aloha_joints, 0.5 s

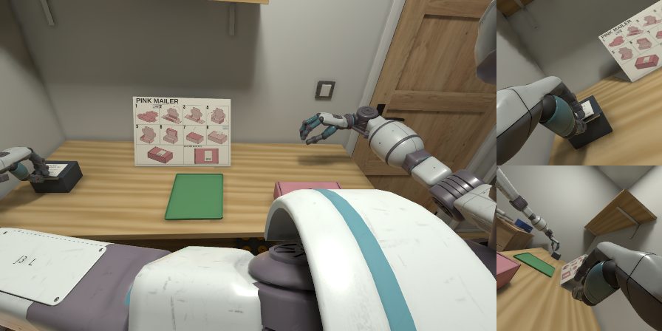R joints 84 24 -41 54 123 -75 -78, 884 -60 169, 3 67 -74, 3 74 67, 14, tips 21 41 153, 30 75 154, 6 75 155. L joints 73 71 -49 35 142 -46 -70, 718 926 95, 42 -9 -90, -91 0 -42, 7, tips 22 -44 154, 30 -70 155, 5 -72 154. Torso joints 469. Base. Camera -25 283 649, 82 -9 -56, -7 -100 6
[1.275, 1.245, -0.863, 0.602, 2.484, -0.808, -1.224, 0.06, 0.022, -0.044, 0.154, 0.030, -0.070, 0.155, 0.005, -0.072, 0.154, 1.458, 0.412, -0.715, 0.945, 2.140, -1.310, -1.368, 0.12, 0.021, 0.041, 0.153, 0.030, 0.075, 0.154, 0.006, 0.075, 0.155, 0.469, 0.000, 0.000, 0.000]

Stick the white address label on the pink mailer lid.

[1.250, 1.266, -0.855, 0.636, 2.500, -0.797, -1.218, 0.00, 0.022, -0.055, 0.151, 0.030, -0.060, 0.153, 0.006, -0.066, 0.153, 1.457, 0.413, -0.715, 0.948, 2.140, -1.309, -1.367, 0.12, 0.021, 0.041, 0.154, 0.030, 0.074, 0.155, 0.006, 0.076, 0.155, 0.469, 0.000, 0.000, 0.000]
